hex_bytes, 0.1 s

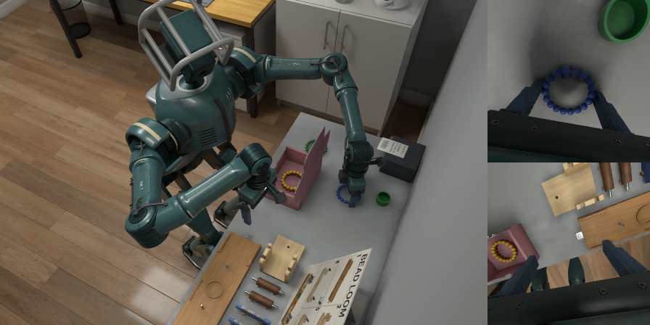R -14 945 600, 1 100 0, -59 1 -81, 104. L 282 1115 747, 0 100 0, 4 0 -100, 80. Base. Camera 1127, -5 78 62, 100 6 0

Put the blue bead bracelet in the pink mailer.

8008008008008008000E78018007CC8008008004D5800800800
